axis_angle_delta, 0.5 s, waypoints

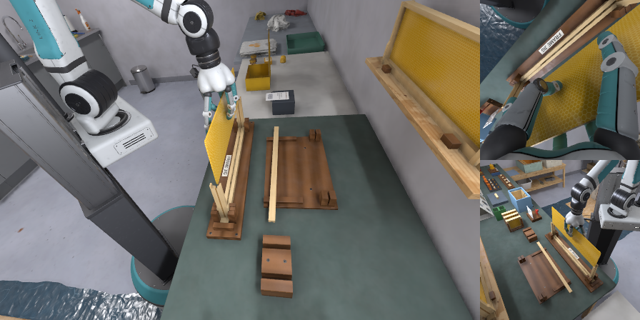R 324 -313 1099, 4 -10 -99, 60 -80 11, 1, tips 0 -7 145, 89 -29 145, 7 7 147, -5 7 147, -90 -29 145. Base. Camera 4 -782 1445, 42 58 -69, 72 -68 -13

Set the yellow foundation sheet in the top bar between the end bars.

position: -0.4 0.1 -5.0; rotation: 0.66 -0.75 0.03 1.6; gripper: 0.0; thumb: -0.1 1.0 -0.7; index: 0.0 0.0 0.0; middle: -0.8 -1.1 -0.9; ring: 1.2 -1.2 -1.1; little: 0.0 0.0 0.0
base: 0.0 0.0 0.0
